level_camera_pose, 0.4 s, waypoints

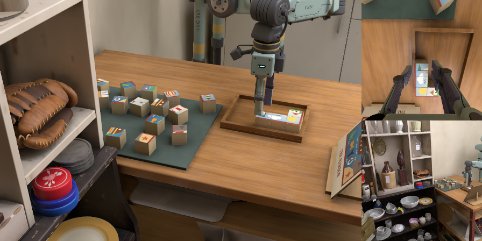R 200 577 1039, 0 100 0, 34 0 94, 46. Base. Camera 657, 0 52 86, 100 1 0
R550644510500600500534500594046 B500500500

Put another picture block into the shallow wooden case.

R518639525500600500496500600046
